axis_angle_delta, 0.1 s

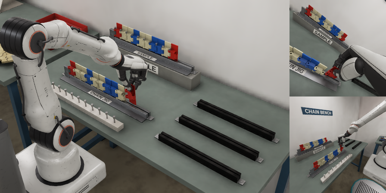R 527 77 133, 8 0 -100, 100 -3 8, 0, tips 21 56 176, 34 77 177, 8 77 178, -14 61 79, -31 59 72. Base. Camera -471 -874 1097, 60 53 -60, 65 -76 -2

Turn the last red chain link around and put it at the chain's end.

position: 0.0 0.0 -0.1; rotation: 0.20 0.68 0.71 0.4; gripper: 0.0; thumb: 0.1 1.1 -0.3; index: -0.1 -0.5 -0.2; middle: 0.0 -0.5 -0.2; ring: 0.0 0.0 0.0; little: 0.1 0.0 0.0
base: 0.0 0.0 0.0
